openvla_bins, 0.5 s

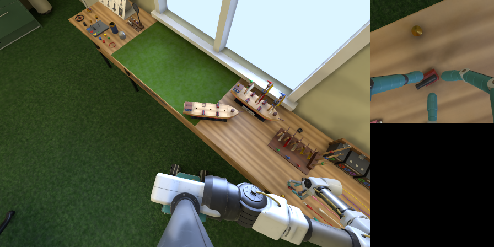R 697 412 1074, 0 37 93, 8 -93 36, 32, tips 0 -22 200, 19 11 200, -19 11 200. Base. Camera 1196, -1 -36 -93

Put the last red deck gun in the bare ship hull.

128 133 139 128 128 128 46 128 128 128 128 128 128 128 128 128 128 128 128
